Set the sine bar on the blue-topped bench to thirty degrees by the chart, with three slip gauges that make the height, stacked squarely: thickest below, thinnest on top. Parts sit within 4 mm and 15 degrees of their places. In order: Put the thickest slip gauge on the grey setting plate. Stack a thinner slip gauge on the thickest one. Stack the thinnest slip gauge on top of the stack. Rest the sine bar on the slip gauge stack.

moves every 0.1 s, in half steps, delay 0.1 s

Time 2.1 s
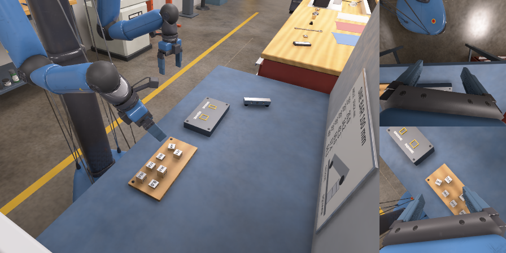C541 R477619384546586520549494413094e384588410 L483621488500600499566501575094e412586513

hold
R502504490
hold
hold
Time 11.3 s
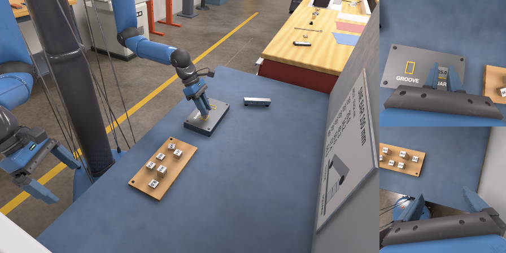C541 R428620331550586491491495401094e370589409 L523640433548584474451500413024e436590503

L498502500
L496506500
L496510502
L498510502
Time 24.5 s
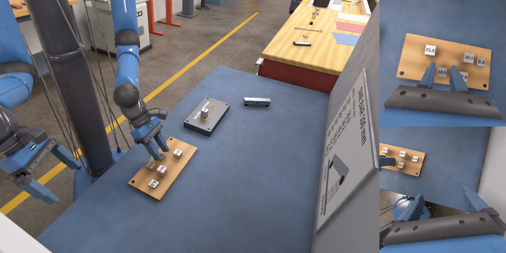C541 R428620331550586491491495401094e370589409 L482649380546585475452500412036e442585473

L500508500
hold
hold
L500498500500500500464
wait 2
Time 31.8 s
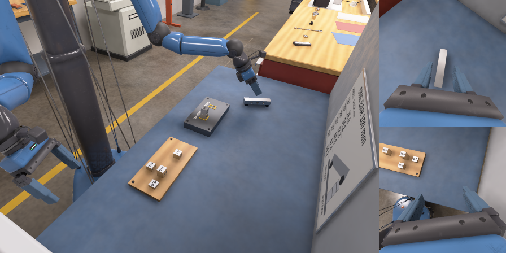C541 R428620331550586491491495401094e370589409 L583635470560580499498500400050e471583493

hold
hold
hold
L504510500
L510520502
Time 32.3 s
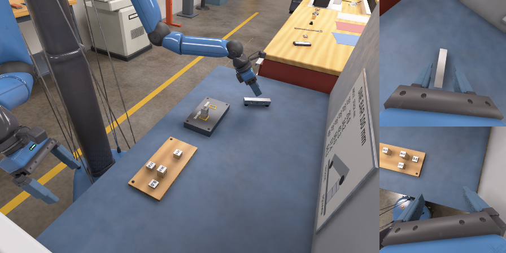C541 R428620331550586491491495401094e370589409 L583636470560580499498500400050e471583493

L516534502
L518544502
L514542502
L506536502
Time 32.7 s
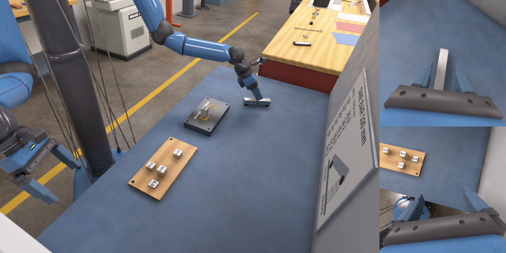C541 R428620331550586491491495401094e370589409 L587644471560580499498500400050e476581492

L502526500
L500516500
L500506500
hold
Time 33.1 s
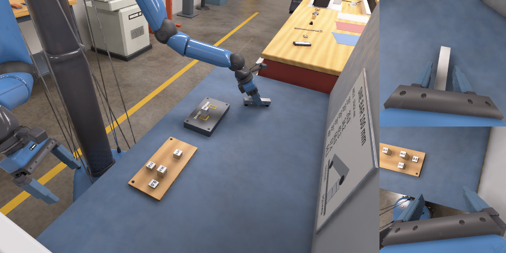C541 R428620331550586491491495401094e370589409 L587649471560580499498500400050e478580491

L500500500
L500500500498500500460
L500500500498500500460
L500498502500500500460
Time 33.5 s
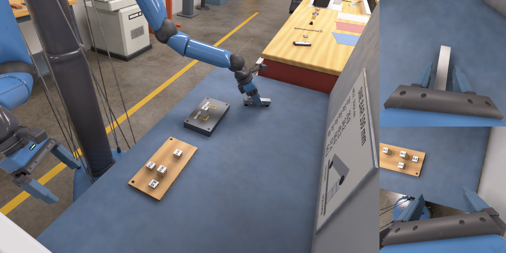C541 R428620331550586491491495401094e370589409 L588649470560580498498500400050e478580491

hold
hold
L500500500500500500463
hold
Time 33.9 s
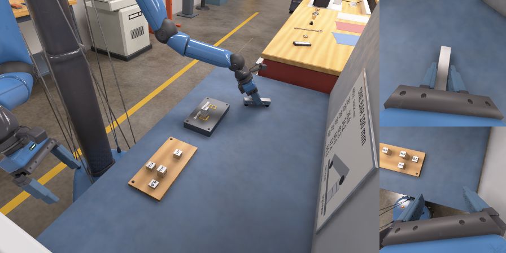C541 R428620331550586491491495401094e370589409 L587649471560580499498500400025e478580491

hold
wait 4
L500490500
L500478500
L502454498
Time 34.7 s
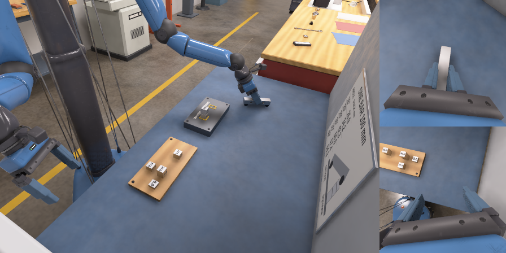C541 R428620331550586491491495401094e370589409 L588648471560580499498500400025e478580492

L498434498500498500500
L484416494496490504500
L466412486490482510500
L448438476486476514500
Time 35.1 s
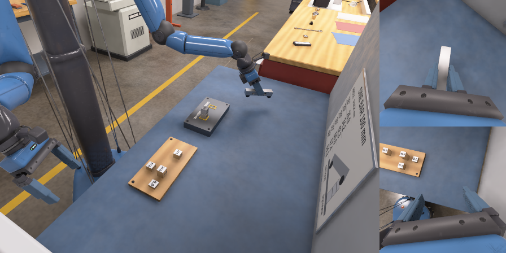C541 R428620331550586491491495401094e370589409 L584632469556583500505496400025e474582492

L434468471484470518500
L430484471486466518500
L432490471486466518500
L436492473486464518500
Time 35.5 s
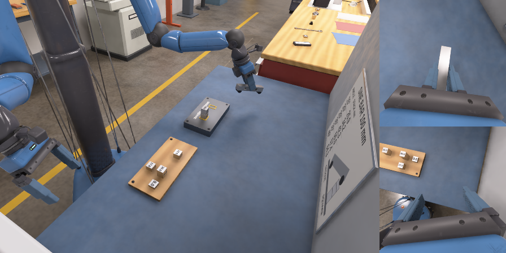C541 R428620331550586491491495401094e370589409 L569627463544590503530488405025e469584490

L438490475488464520500
L438490475490464518500
L438490475492464518500
L436490475494464518500
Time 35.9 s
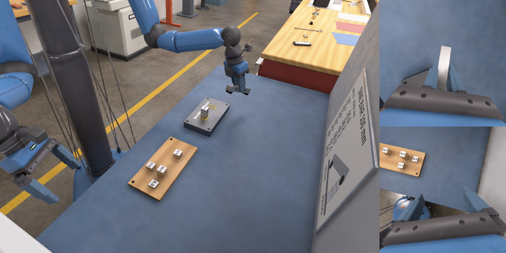C541 R428620331550586491491495401094e370589409 L555626458529596506557488419025e467584488

L434488473494462518500
L430488471496462518500
L426488469498462516500
L420496467498464516500
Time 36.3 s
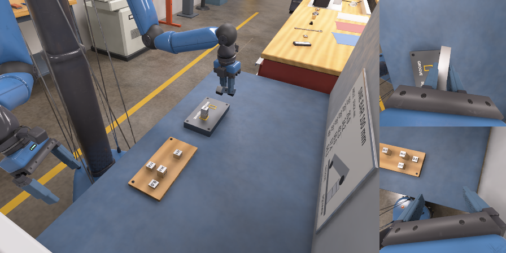C541 R428620331550586491491495401094e370589409 L540624452514599510579495439025e465584486

L422506467498470514500
L442524477500480508500
L470536488500492504500
L488532496
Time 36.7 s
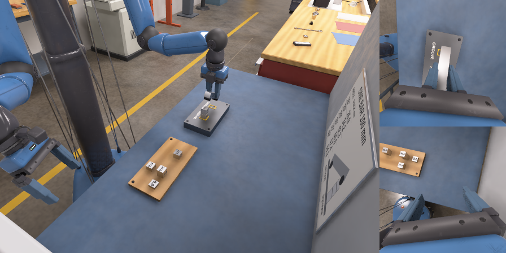C541 R428620331550586491491495401094e370589409 L528630447506599511588500452025e460586486

L496520500
hold
hold
hold
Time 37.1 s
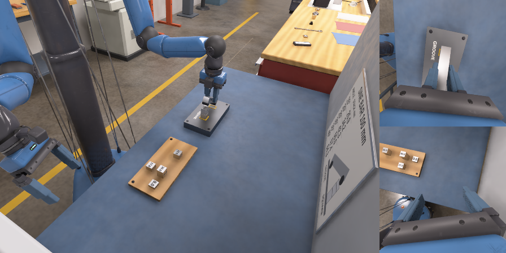C541 R428620331550586491491495401094e370589409 L528633447505599511588501452025e460586486

hold
hold
hold
L500502500
L498508500
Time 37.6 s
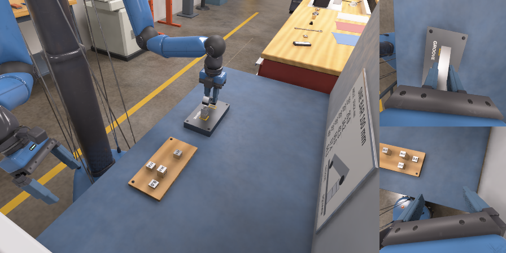C541 R428620331550586491491495401094e370589409 L527633447505599511588500452025e460586486

L498510500
L498510500
L498506500
L498504500
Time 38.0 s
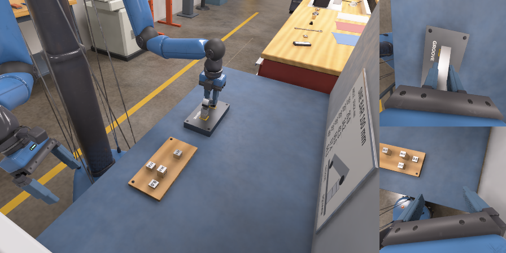C541 R428620331550586491491495401094e370589409 L527636447505599511588501452025e459586487

L500502500
L500500500
hold
hold
